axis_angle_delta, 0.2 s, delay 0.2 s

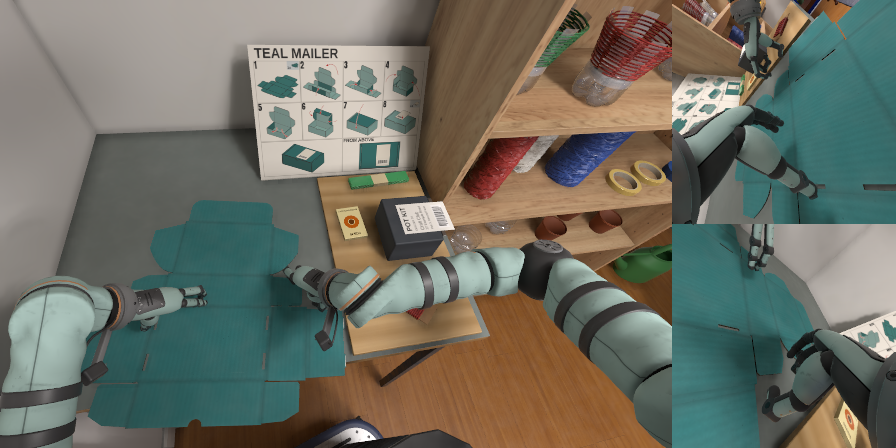R 458 -38 28, 8 0 -100, 93 37 8, 30, tips 13 10 91, 13 69 91, 5 37 62. L 506 191 47, 16 3 -99, -11 99 1, 81, tips 13 10 103, 18 -90 104, 3 -89 105. Base. Camera 230 78 654, 47 -32 -82, -43 -90 11

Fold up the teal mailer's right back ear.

right position: 2.0 0.9 -0.2; rotation: 0.49 -0.48 0.73 8.4; gripper: 3.0; thumb: 0.0 0.0 0.0; index: -0.1 0.0 0.0; middle: 0.0 0.0 0.0
left position: -0.8 -1.9 -3.6; rotation: -0.23 0.18 -0.96 6.2; thumb: 0.0 0.0 0.0; index: 0.0 0.1 0.0; middle: 0.0 0.0 0.0
base: 0.0 0.0 0.0
